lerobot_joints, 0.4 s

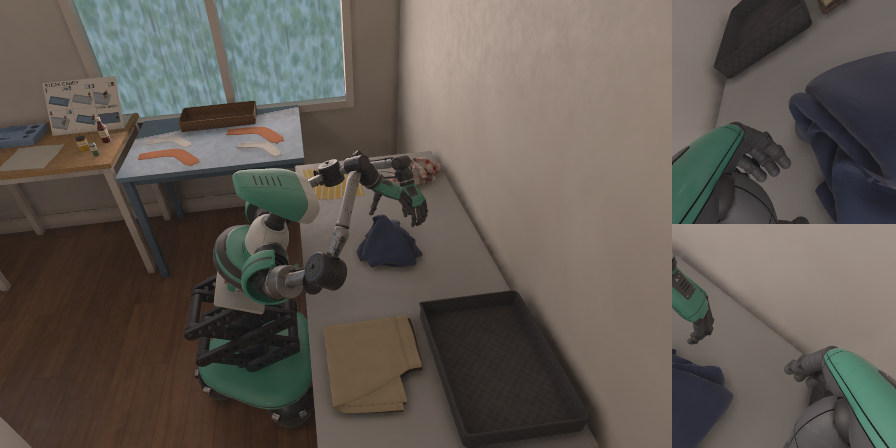R joints 159 38 -79 88 -86 104 -130, 556 -138 280, 0 0 -100, 100 0 0, 96, tips 15 -12 123, 21 106 124, 4 106 125, -13 107 122, -28 104 102. L joints 127 26 -75 64 109 -80 -32, 680 50 79, 0 2 -100, -29 96 1, 50, tips 15 -15 124, 21 -79 125, 4 -79 125, -12 -80 122, -27 -82 109. Torso joints 32. Base. Camera 290 -1300 1173, 6 78 -62, 99 -12 -6
{"right_j1.pos": 159.5, "right_j2.pos": 38.3, "right_j3.pos": -79.5, "right_j4.pos": 87.8, "right_j5.pos": -86.4, "right_j6.pos": 103.8, "right_j7.pos": -129.7, "right_grip.pos": 100, "right_thumb_x.pos": 14.9, "right_thumb_y.pos": -12.0, "right_thumb_z.pos": 123.1, "right_index_x.pos": 21.1, "right_index_y.pos": 105.6, "right_index_z.pos": 124.2, "right_middle_x.pos": 3.9, "right_middle_y.pos": 106.3, "right_middle_z.pos": 125.3, "right_ring_x.pos": -12.6, "right_ring_y.pos": 106.7, "right_ring_z.pos": 121.6, "right_little_x.pos": -28.2, "right_little_y.pos": 104.3, "right_little_z.pos": 102.2, "left_j1.pos": 126.7, "left_j2.pos": 25.9, "left_j3.pos": -74.8, "left_j4.pos": 64.4, "left_j5.pos": 108.7, "left_j6.pos": -80.2, "left_j7.pos": -31.9, "left_grip.pos": 52, "left_thumb_x.pos": 15.1, "left_thumb_y.pos": -14.5, "left_thumb_z.pos": 124.1, "left_index_x.pos": 21.0, "left_index_y.pos": -79.4, "left_index_z.pos": 125.5, "left_middle_x.pos": 4.1, "left_middle_y.pos": -79.4, "left_middle_z.pos": 125.4, "left_ring_x.pos": -12.4, "left_ring_y.pos": -80.3, "left_ring_z.pos": 121.6, "left_little_x.pos": -27.3, "left_little_y.pos": -82.1, "left_little_z.pos": 109.2, "t1.pos": 31.9, "forward.pos": 0.0, "left.pos": 0.0, "turn_left.pos": 0.0}

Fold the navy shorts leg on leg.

{"right_j1.pos": 159.3, "right_j2.pos": 38.3, "right_j3.pos": -79.5, "right_j4.pos": 87.9, "right_j5.pos": -86.4, "right_j6.pos": 103.7, "right_j7.pos": -129.7, "right_grip.pos": 100, "right_thumb_x.pos": 14.9, "right_thumb_y.pos": -12.0, "right_thumb_z.pos": 123.1, "right_index_x.pos": 21.1, "right_index_y.pos": 105.6, "right_index_z.pos": 124.3, "right_middle_x.pos": 3.9, "right_middle_y.pos": 106.3, "right_middle_z.pos": 125.3, "right_ring_x.pos": -12.6, "right_ring_y.pos": 106.7, "right_ring_z.pos": 121.6, "right_little_x.pos": -28.2, "right_little_y.pos": 104.3, "right_little_z.pos": 102.2, "left_j1.pos": 124.0, "left_j2.pos": 29.2, "left_j3.pos": -76.4, "left_j4.pos": 71.5, "left_j5.pos": 107.6, "left_j6.pos": -75.4, "left_j7.pos": -28.8, "left_grip.pos": 52, "left_thumb_x.pos": 15.2, "left_thumb_y.pos": -14.4, "left_thumb_z.pos": 124.1, "left_index_x.pos": 20.9, "left_index_y.pos": -79.7, "left_index_z.pos": 125.4, "left_middle_x.pos": 4.1, "left_middle_y.pos": -79.6, "left_middle_z.pos": 125.4, "left_ring_x.pos": -12.5, "left_ring_y.pos": -80.3, "left_ring_z.pos": 121.6, "left_little_x.pos": -27.1, "left_little_y.pos": -82.2, "left_little_z.pos": 109.1, "t1.pos": 32.5, "forward.pos": 0.0, "left.pos": 0.0, "turn_left.pos": 0.0}
